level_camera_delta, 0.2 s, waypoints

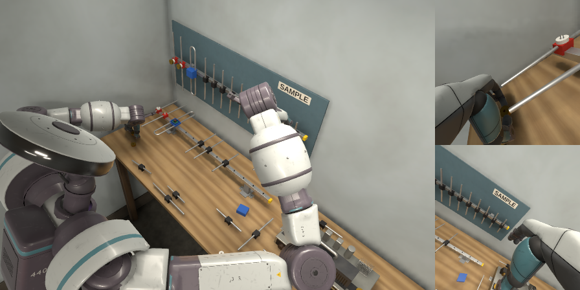R 199 705 784, 0 100 0, 73 0 68, 119, tips 21 -14 152, 30 130 154, 6 130 155. L -428 1191 1334, -1 100 0, 68 0 -74, 10, tips 24 -36 133, 27 -78 135, 9 -54 84. Base. Camera 1211, 3 68 73, 100 -4 0

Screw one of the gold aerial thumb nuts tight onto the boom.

R500500500t500500500 L501454502500508500490t500495498i501506498m500500497 B500500500
